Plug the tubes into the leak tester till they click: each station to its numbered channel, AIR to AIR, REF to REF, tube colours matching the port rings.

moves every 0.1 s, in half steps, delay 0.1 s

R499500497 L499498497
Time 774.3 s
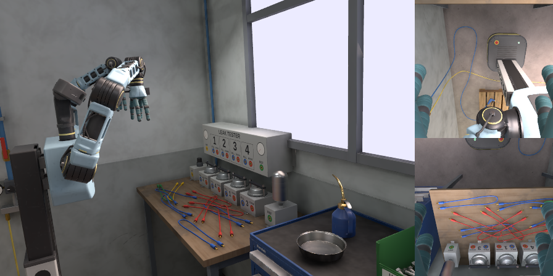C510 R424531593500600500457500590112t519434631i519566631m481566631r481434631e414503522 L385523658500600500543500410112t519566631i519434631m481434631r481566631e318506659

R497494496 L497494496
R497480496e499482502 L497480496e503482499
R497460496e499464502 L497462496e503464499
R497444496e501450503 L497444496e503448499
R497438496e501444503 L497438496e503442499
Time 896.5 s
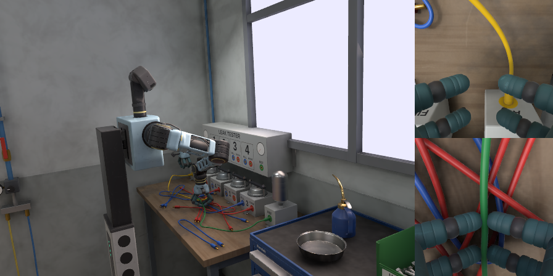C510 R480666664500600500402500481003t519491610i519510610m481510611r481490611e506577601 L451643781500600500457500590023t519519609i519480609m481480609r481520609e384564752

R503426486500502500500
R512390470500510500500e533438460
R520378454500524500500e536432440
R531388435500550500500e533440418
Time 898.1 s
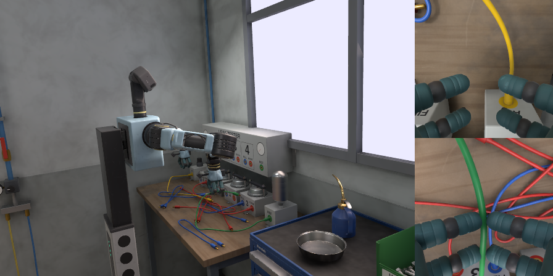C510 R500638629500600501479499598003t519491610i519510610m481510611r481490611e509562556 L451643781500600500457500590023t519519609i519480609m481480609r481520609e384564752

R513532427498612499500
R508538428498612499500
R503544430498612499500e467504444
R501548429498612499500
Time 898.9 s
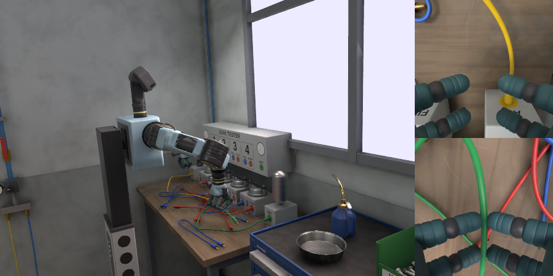C510 R503651608499600500584501554003t519491610i519510610m481510611r481490611e499565537 L451642781500600500457500590023t519519609i519480609m481480609r481520609e384564752

R500576422499596497500
R499574433498572499500
R499566448500546500500
R499546466
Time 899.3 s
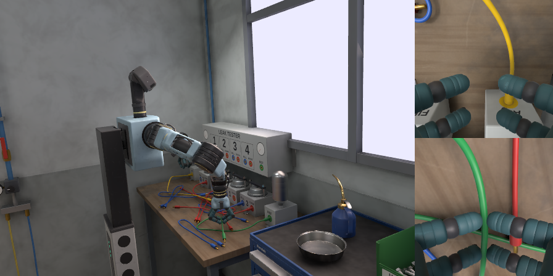C510 R504662596500600500600500504003t519491610i519510610m481510611r481490611e493567532 L451642780500600500457500590023t519519609i519480609m481480609r481520609e384564752

hold
hold
hold
R498500499
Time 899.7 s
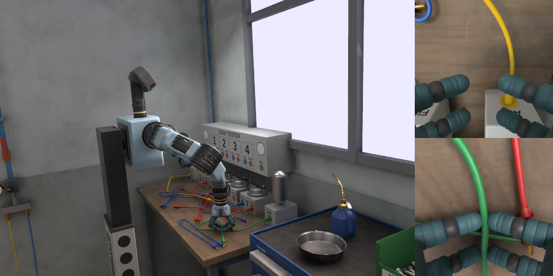C510 R504668592500600500600500494003t519491610i519510610m481510611r481490611e492568531 L451642781500600500457500590023t519519609i519480609m481480609r481520609e384564752

hold
hold
hold
hold
R497500501
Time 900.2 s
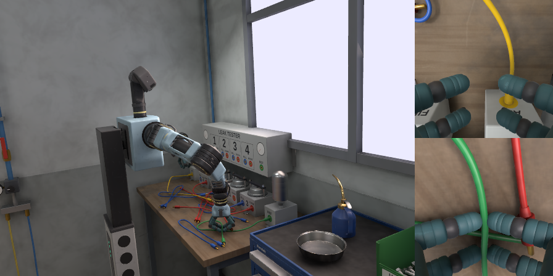C510 R504668592500600500600500494003t519491610i519510610m481510611r481490611e492568531 L451642781500600500457500590023t519519609i519480609m481480609r481520609e384564752

hold
hold
hold
hold
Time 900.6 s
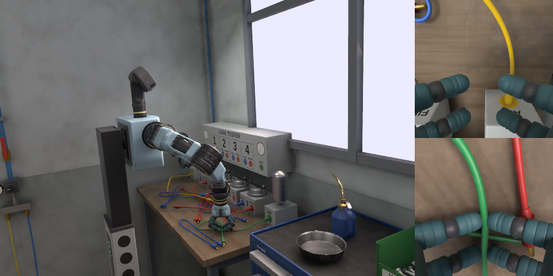C510 R504668592500600500600500494003t519491610i519510610m481510611r481490611e492568531 L451642781500600500457500590023t519519609i519480609m481480609r481520609e384564752

R498498499500476500500
R498498499500456500500r500509493
R498498499500456500500t500502497i500495496m500495495r500504495
Rt500493498i500505498m500505497r500495497
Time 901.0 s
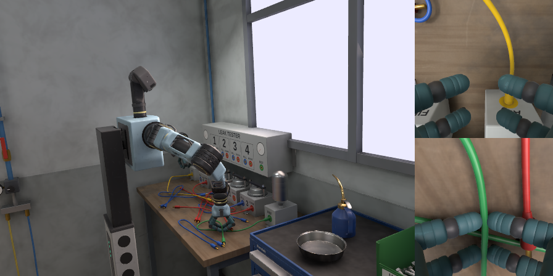C510 R504668592500600500600500507003t519491610i519510610m481510611r481490611e492568531 L451642781500600500457500590023t519519609i519480609m481480609r481520609e384564752

Rt500488499i500511499m500512499r500489499
Rt500487500i500513500m500513500r500487500
Ri500511500
Rt500497500i500508499m500504500r500496500
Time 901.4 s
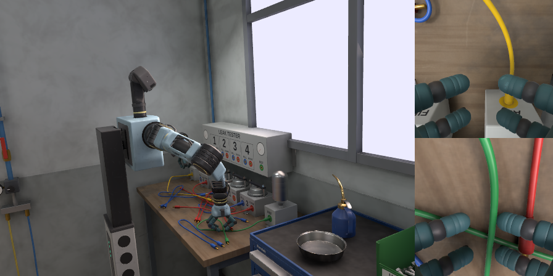C510 R504668592500600500599500515025t519479609i519520609m481520609r481480609e492568531 L451642781500600500457500590023t519519609i519480609m481480609r481520609e384564752

hold
hold
R500498500i500501500
Ri500501500
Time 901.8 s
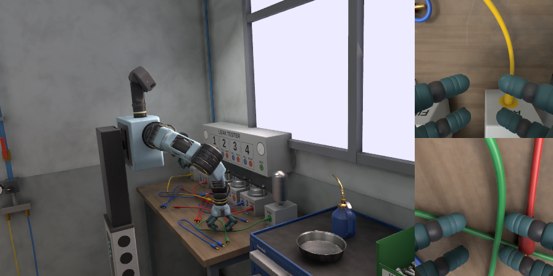C510 R504668592500600500599500515030t519478609i519524609m481522609r481478609e492568531 L451642781500600500457500590023t519519609i519480609m481480609r481520609e384564752

R498496499i500500501
R499492497
R499484497i500499500
R497472501t500502500i500496500m500498500r500502500
R487448514500502500500e499480493
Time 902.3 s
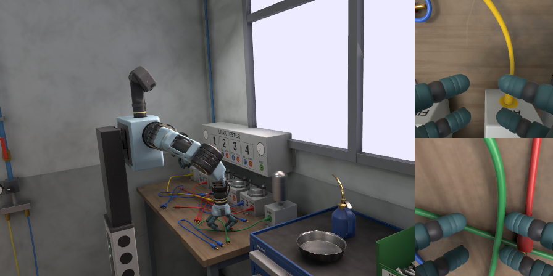C510 R504667592500600500599500515031t519478609i519525609m481522609r481478609e492567531 L451642781500600500457500590023t519519609i519480609m481480609r481520609e384564752

R474426532500506500500t500501500i500499500m500499500
R443430566500518500500t500502499i500497498m500496498r500504498
R419446598500532500500t500500501i500499500m500499500r500501500
R398470622498544499500t500502499i500496498m500497498r500503498
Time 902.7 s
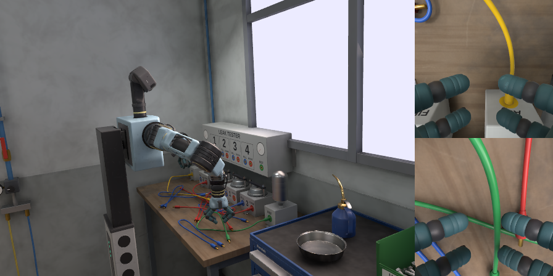C510 R501658596500600500599500512026t519480609i519522609m481520609r481480609e492565530 L451642780500600500457500590023t519519609i519480609m481480609r481520609e384564752

R392484630498548499500t500500501i500498501m500501501r500499501e564568616
R398492622501538498500e554568622
R412496604501526498500i500499501e540560615
R438498568503514499500
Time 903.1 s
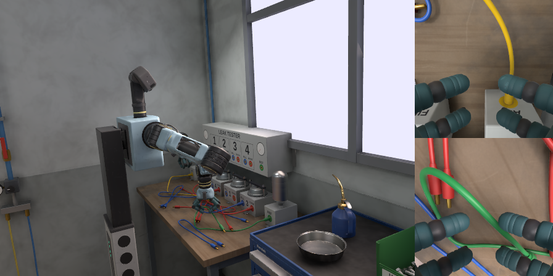C510 R485654616500600499599500490023t519480609i519520609m481519609r481481609e502574546 L451642781500600500457500590023t519519609i519480609m481480609r481520609e384564752

R465498536
hold
hold
hold
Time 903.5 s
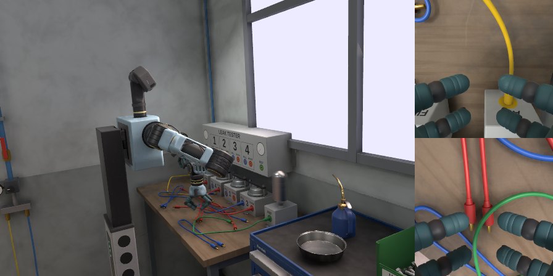C510 R478654625501600500599499483023t519480610i519519610m481520609r481480609e504579556 L451643781500600500457500590023t519519609i519480609m481480609r481520609e384564752

hold
hold
hold
hold
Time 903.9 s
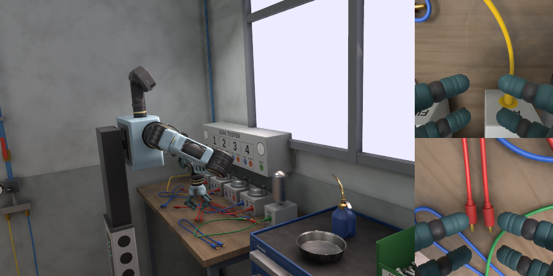C510 R478654625500600500599500483023t519480610i519519610m481520609r481480609e504579556 L451643781500600500457500590023t519519609i519480609m481480609r481520609e384564752

R507520503502494501500
R514542509502488501500
R520560514502482501500
R522566515504480500500
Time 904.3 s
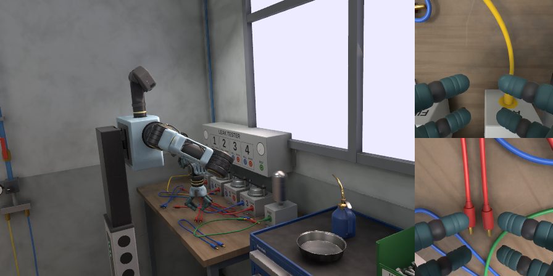C510 R478656625500600500599500486023t519480610i519519610m481520609r481480609e504580556 L451642781500600500457500590023t519519609i519480609m481480609r481520609e384564752

R515560510
R509552504
R513536500
R521522497
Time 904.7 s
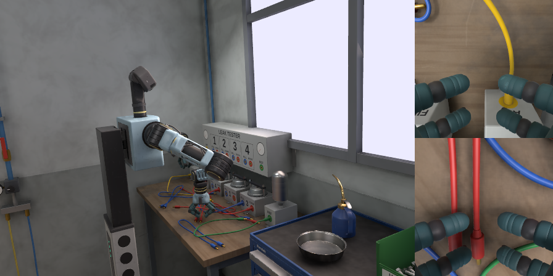C510 R481666628500600502600500494023t519480610i519519610m481520609r481480609e503583559 L451643781500600500457500590023t519519609i519480609m481480609r481520609e384564752

R529512496
R531508495500500500500
R519510498e505494504
R504514497
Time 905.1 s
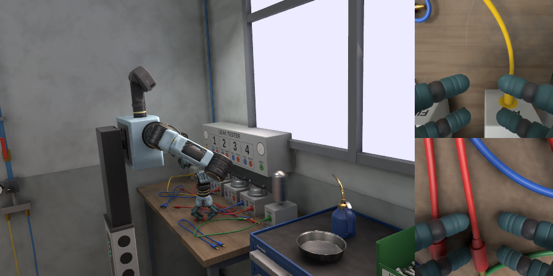C510 R485669628500600502600500494023t519480610i519519610m481520609r481480609e503583559 L451643781500600500457500590023t519519609i519480609m481480609r481520609e384564752

Ri500501500
Ri500501500
R495510497t500505500i500495500m500496500r500504500
Ri500495501m500496501r500504501
